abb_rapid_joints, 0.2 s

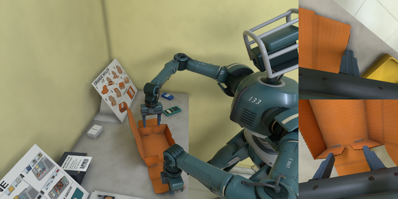R joints 103 32 -108 87 -77 77 -44, 515 -144 80, 1 6 -100, 100 10 1, 67. L joints 92 44 -102 98 -90 79 -120, 475 211 16, 0 1 -100, -11 99 1, 0. Torso joints 324. Base. Camera 600 655 742, -8 -84 -53, -99 11 -2
T_ROB_R: MoveAbsJ [102.8,32.2,-107.5,87.0,-76.7,77.4,-43.8], vmax, fine, tool0;
T_ROB_R: g_MoveTo 67.3;
T_ROB_L: MoveAbsJ [91.8,44.5,-102.4,97.9,-90.5,79.5,-120.5], vmax, fine, tool0;
T_ROB_L: g_MoveTo 0.0;
Set_torso [323.7];
Set_base [0.0,0.0,0.0];

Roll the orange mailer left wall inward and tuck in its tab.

T_ROB_R: MoveAbsJ [101.5,31.9,-108.2,86.4,-77.1,76.6,-44.1], vmax, fine, tool0;
T_ROB_R: g_MoveTo 67.9;
T_ROB_L: MoveAbsJ [93.1,44.0,-101.1,97.7,-88.6,80.8,-120.6], vmax, fine, tool0;
T_ROB_L: g_MoveTo 0.2;
Set_base [0.0,-0.1,0.0];
